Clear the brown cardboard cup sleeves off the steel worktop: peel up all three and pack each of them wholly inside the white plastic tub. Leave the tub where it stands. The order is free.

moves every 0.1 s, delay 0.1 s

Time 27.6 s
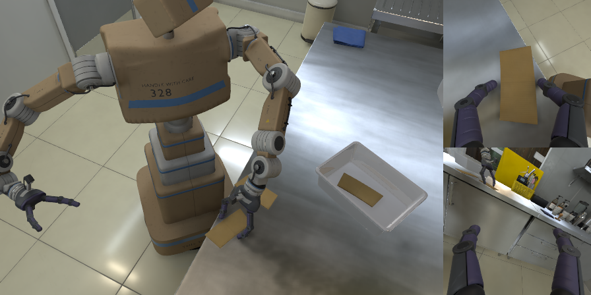C550 R371744385588507453460458419126t500426646i500574647e326711472 L507749379458584466437500578072t500544646i500456646e545670458

hold
hold
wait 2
L501499501t500497500i500503500
Lt500488500i500512500
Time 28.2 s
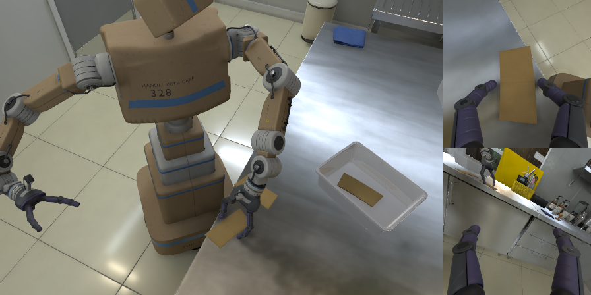C550 R371744385588507453460458419126t500426646i500574647e326711472 L507749379458585466437500578072t500544646i500455646e545669458

Lt500488500i500512500
Lt500488500i500512500
Lt500495500i500505500
Lt500495500i500505500
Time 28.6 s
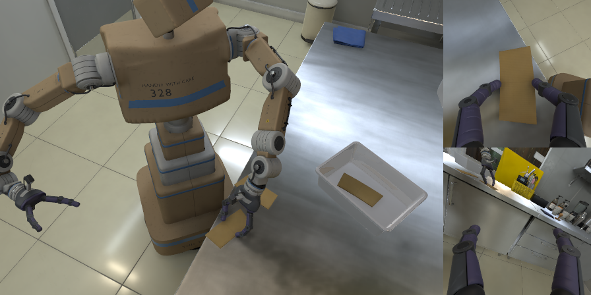C550 R371744385588507453460458419126t500426646i500574647e326711472 L507749379458584466437500578052t500533646i500465646e545670458

Li500506499
Lt500491498i500515497
Lt500485496i500524494
L500497502t500484495i500526493
L500494502
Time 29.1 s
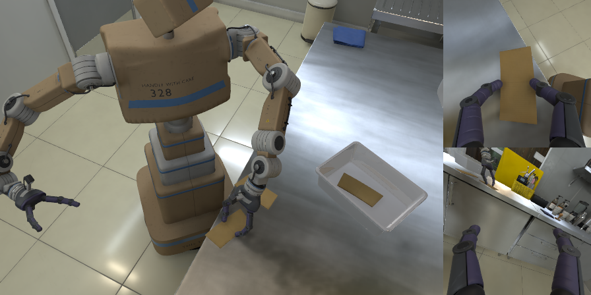C550 R371744385588507453460458419126t500426646i500574647e326711471 L507749379458584466437500578047t500530646i500466646e545670458

L500488502
L501483502
L501479502
L500477502
